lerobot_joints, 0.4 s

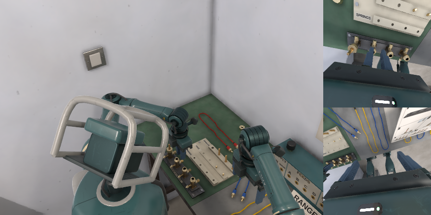R joints 99 22 -74 98 -78 108 -101, 413 -51 268, 0 0 -100, 0 -100 0, 110. L joints 61 74 -63 128 -97 94 -122, 347 297 95, 0 -1 -100, 10 -99 1, 20. Torso joints 351. Base. Camera -5 -517 1096, 26 73 -64, 92 -39 -8
{"right_j1.pos": 99.4, "right_j2.pos": 21.9, "right_j3.pos": -74.0, "right_j4.pos": 97.9, "right_j5.pos": -78.2, "right_j6.pos": 107.8, "right_j7.pos": -100.9, "right_grip.pos": 100, "left_j1.pos": 61.3, "left_j2.pos": 73.6, "left_j3.pos": -63.2, "left_j4.pos": 127.5, "left_j5.pos": -96.6, "left_j6.pos": 93.7, "left_j7.pos": -122.4, "left_grip.pos": 19, "t1.pos": 351.3, "forward.pos": 0.0, "left.pos": 0.0, "turn_left.pos": 0.0}

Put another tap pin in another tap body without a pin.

{"right_j1.pos": 99.4, "right_j2.pos": 21.8, "right_j3.pos": -74.0, "right_j4.pos": 97.8, "right_j5.pos": -78.2, "right_j6.pos": 107.8, "right_j7.pos": -100.9, "right_grip.pos": 100, "left_j1.pos": 65.9, "left_j2.pos": 56.3, "left_j3.pos": -67.5, "left_j4.pos": 110.8, "left_j5.pos": -101.5, "left_j6.pos": 96.3, "left_j7.pos": -122.9, "left_grip.pos": 19, "t1.pos": 350.9, "forward.pos": 0.0, "left.pos": 0.0, "turn_left.pos": 0.0}
